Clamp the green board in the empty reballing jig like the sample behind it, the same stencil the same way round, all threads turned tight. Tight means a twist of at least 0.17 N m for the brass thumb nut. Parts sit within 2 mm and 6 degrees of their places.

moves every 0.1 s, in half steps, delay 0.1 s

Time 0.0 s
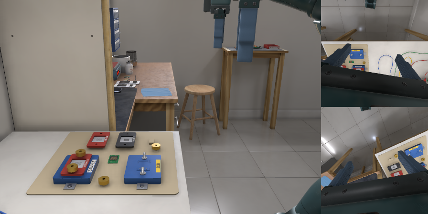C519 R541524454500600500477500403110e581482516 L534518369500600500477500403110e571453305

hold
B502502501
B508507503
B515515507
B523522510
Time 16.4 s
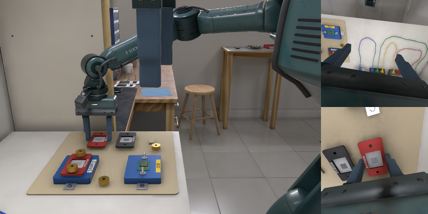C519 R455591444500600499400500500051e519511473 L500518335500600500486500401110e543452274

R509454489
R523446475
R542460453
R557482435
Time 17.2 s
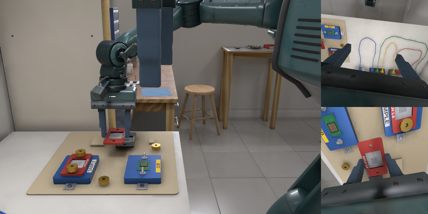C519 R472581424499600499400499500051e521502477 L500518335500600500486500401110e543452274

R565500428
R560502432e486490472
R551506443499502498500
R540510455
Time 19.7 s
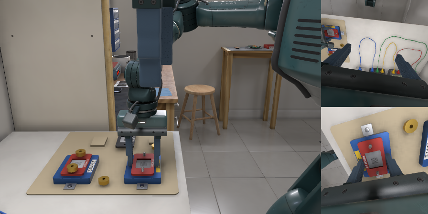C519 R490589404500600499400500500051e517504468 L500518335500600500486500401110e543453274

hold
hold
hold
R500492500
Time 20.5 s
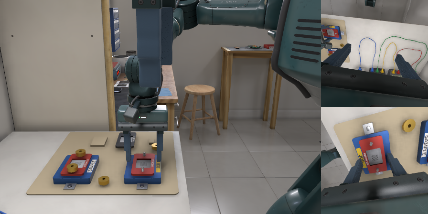C519 R490585405500600499400500496060e517502470 L500518335500600500486500401110e543453274

R515484564501424502494
R516496571501416502500
R516502573502414499494e538490557
R515502569502416499500e537490550
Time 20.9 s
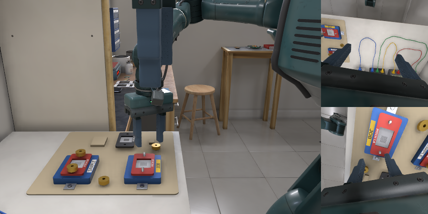C519 R493580418499600499416499446049e524499482 L500518335500600500486500401110e543453274

R514504565500420500494e539498548
R512510551500438500500e530502535
R509518529500464500500
R502518511501482502500
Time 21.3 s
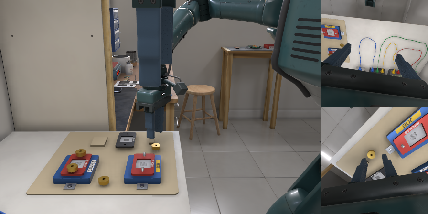C519 R497582432500600499458499409037e532498492 L500518335500600500486500401110e543452274

hold
hold
hold
R500500500
R500502500
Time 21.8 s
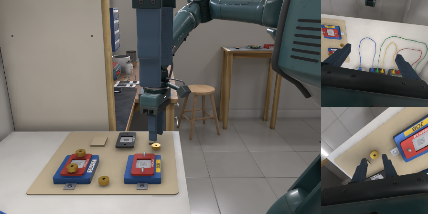C519 R497584433499600499466499406037e533499492 L500518335500600500486500401110e543453274

R500512500
R500526500
R500534500
R500534500
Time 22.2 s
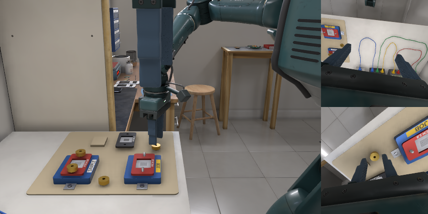C519 R497588433499600499466499406037e532500492 L500518335500600500486500401110e543453274

R500524500
R500516500
hold
R500502500
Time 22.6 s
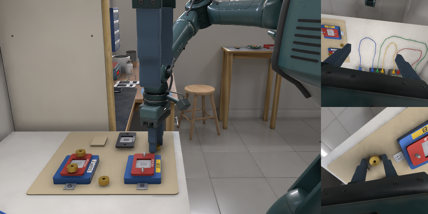C519 R497593433499600499466499406037e531503491 L500518335500600500486500401110e543453274

hold
hold
R500500500502500499463
hold
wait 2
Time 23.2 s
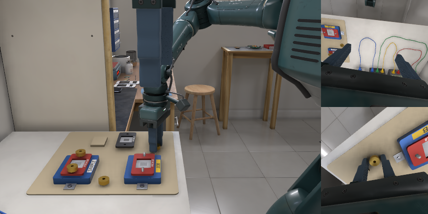C519 R497593433500600500466500406026e531504491 L500518335500600500486500401110e543453274

hold
hold
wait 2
R500484500
R500466497500498500500
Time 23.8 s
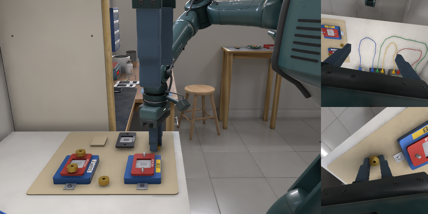C519 R497592433500600500466500406024e531504491 L500518335500600500486500401110e543453274

R495446488498482501500
R492436478500462500500
R487454461500438500500
R483482446500418500500e468488459
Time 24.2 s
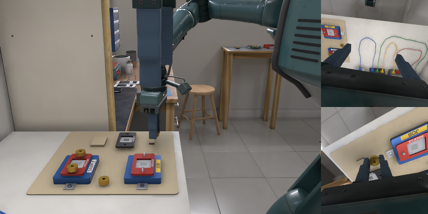C519 R496581430499600500485499401024e531498491 L500518335500600500486500401110e543453274

R482498442500410500500e463496450
R481502445500410500500e465500451
R484504451500420500500e472508458
R486508459498434501500e478510466
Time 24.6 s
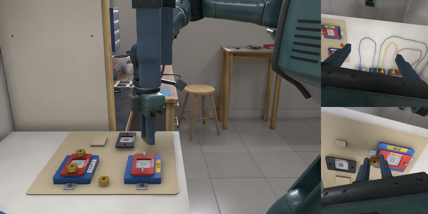C519 R491580418500600499549499413024e524497481 L500518335500600500486500401110e543453274

R492514475498458501500e486514478
R496518490501480502500e492512488
R500514497e496504493
Re500500500
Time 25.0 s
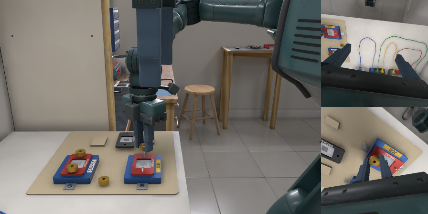C519 R490583413500600500571500429024e520500476 L500518335500600500486500401110e543453274

hold
hold
hold
hold
hold
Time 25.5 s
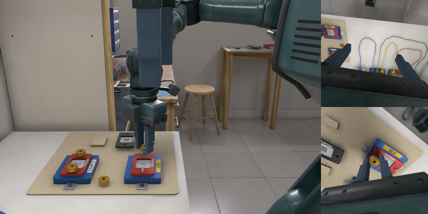C519 R490583413500600500571500429024e520500476 L500518335500600500486500401110e543453274

R499502498
R499506498
R500508500
R500508500
R500510500
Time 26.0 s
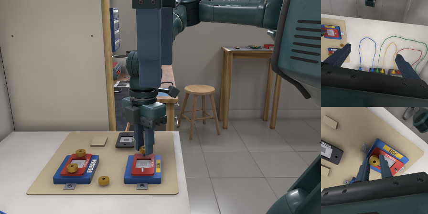C519 R490585413500600500571500429024e520500475 L500518335500600500486500401110e543453274

R500510500500506500500
R500506500499544498500
R500504500499586498500
R500504500499604498500
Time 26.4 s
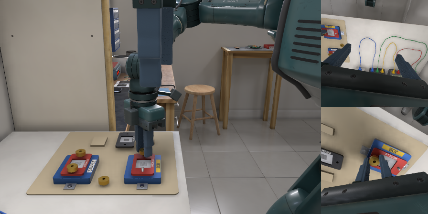C519 R490586413500600500553500415024e520501475 L500518335500600500486500401110e543453274

R500504500499608498500e500500500
R500504500499610498500
R500504500499610498500
R500504500499608498500
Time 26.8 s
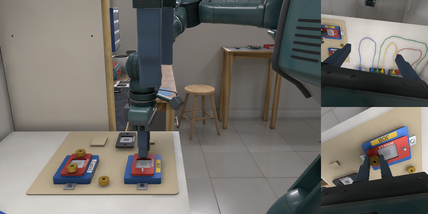C519 R490586413500600500475500403024e520502475 L500518335500600500486500401110e543453274

R500504500500608500500
R500504500500610500500e500500500
R500504500499610498500
R500504500499608498500
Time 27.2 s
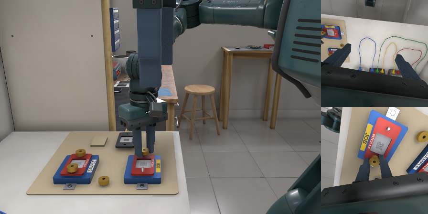C519 R490586413500600500413500451024e520502475 L500518335500600500486500401110e543453274

R500502500499608498500
R500502500500608500500e500498500
R500502500500610500500
R500502500499608498500
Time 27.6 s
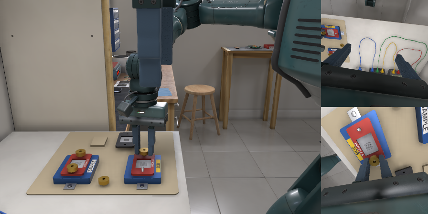C519 R490586413500600499404500530024e520502476 L500518335500600500486500401110e543453274

R500502500499608498500e500502500
R500502500499608498500
R500502500500608497500
R500502500500608497500e499502498 Le501500502
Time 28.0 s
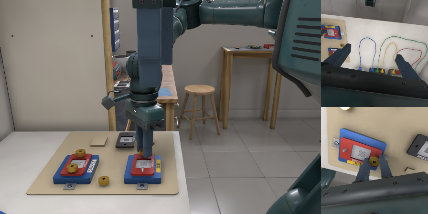C519 R490586413500600499456501590024e520503476 L500518335500600500486500401110e543452274

R500502500499608498500
R500502500500606500500
R500502500499608498500
R500502500499608498500e500500500 Le501500502
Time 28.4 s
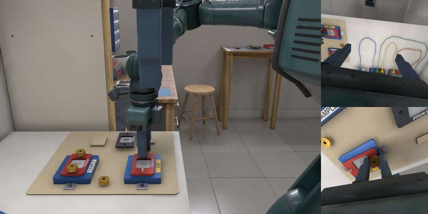C519 R490586413500600499535501594024e520503476 L500518335500600500487500401110e543452275

R500502500500608500500
R500502500500608500500
R500502500499608498500
R500502500499606498500e498502501
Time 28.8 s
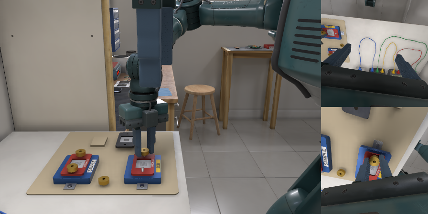C519 R490586413499600499592501539024e520504476 L500518335500600500486500401110e543452275

R500502500499600498500
R500502500500562500500
R500502500500522500500
hold
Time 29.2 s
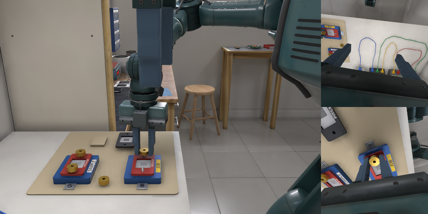C519 R490586413499600499598501482024e521504476 L500518335500600500486500401110e543452275

hold
R500502500500454500510
R500502500500406500508
R500502500500388500500e497496497
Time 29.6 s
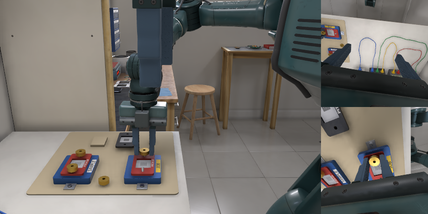C519 R490586413500600499600501505030e521504476 L500518335500600500486500401110e543452275

R500500500501388502500
R498498501501390502500
R500500500500390500500
R499500498500388500500
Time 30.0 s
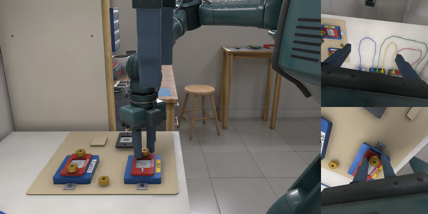C519 R490586413500600499563501578032e520504476 L500518335500600500486500401110e543452275

R500500500498388501500e500492497
R500500500498390501500
R500500500501390502500
R500500500501388502500
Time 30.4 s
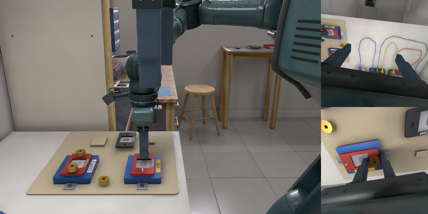C519 R490586413500600499485501599032e520503476 L500518335500600500487500401110e544452275

R500500500500388500500
R500500500500390500500
R500500500498390501500e500496500
R500500500498388501500
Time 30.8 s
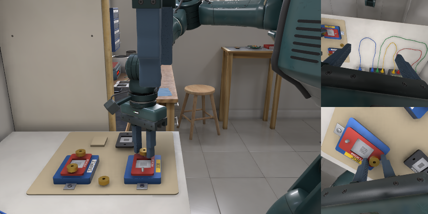C519 R490586413500600499416501554032e520503475 L500518335500600500486500401110e544452275

R500500500501390502500
R500500500501390502500
R500500500500388500500
R500500500500390500500
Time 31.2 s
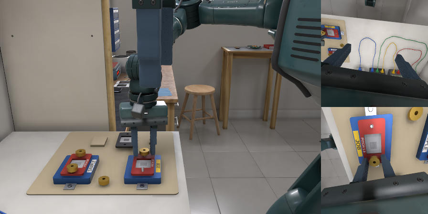C519 R490586413500600499403500474032e520503475 L500518335500600500486500401110e543452275

R500500500500390500500e499494498 Le501500502
R500500500500388500500
R500500500501388502500
R500500500500390503500
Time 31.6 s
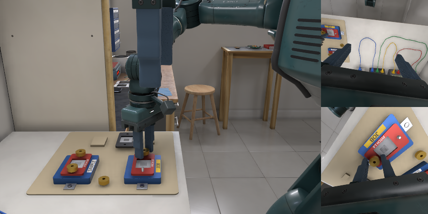C519 R490586413500600499455500411032e520502475 L500518335500600500486500401110e544452275

R500500500500390500500
R500500500500390500500e500496500
R500500500500388500500 Le497506497
R500500500501388502500
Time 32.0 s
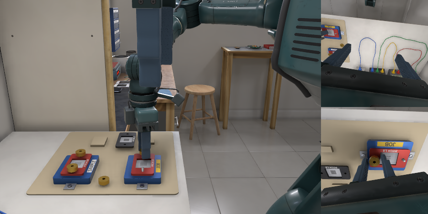C519 R490586413500600499536499407032e520502475 L500518335500600500486500401110e544452275

R500500500501396502500
R500498500500436500500
R500500500500478500500
hold
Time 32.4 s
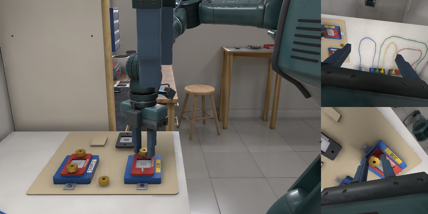C519 R490586413500600499582500443032e520502475 L500518335500600500487500401110e543453274

hold
R500500500500548500468e500496500
R500500500499594498500
R500500500499608498500
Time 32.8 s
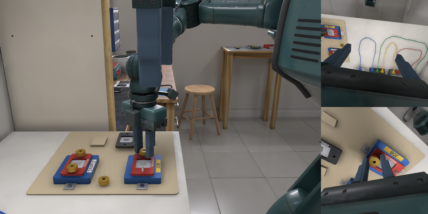C519 R490586413500600499567500425024e520502475 L500518335500600500486500401110e543453274

R500500500500610500500e500500500
R500500500500612500500
R500500500499612498500e500500500
R500500500499612498500
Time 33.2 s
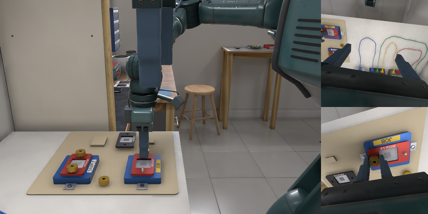C519 R490586413499600500490500401023e520502475 L500518335500600500486500401110e543453274

R500500500499610498500
R500500500499610498500e501496502
R500500500499612498500
R500500500500612500500
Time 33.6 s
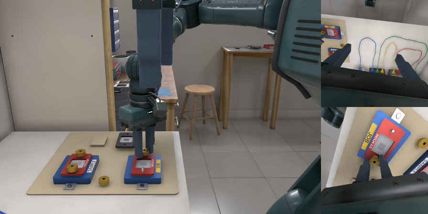C519 R490586413500600499419500441023e520502475 L500518335500600500487500401110e543453274

R500500500500612500500
R500500500499610498500
R500500500499610498500
R500500500500612497500e500496500
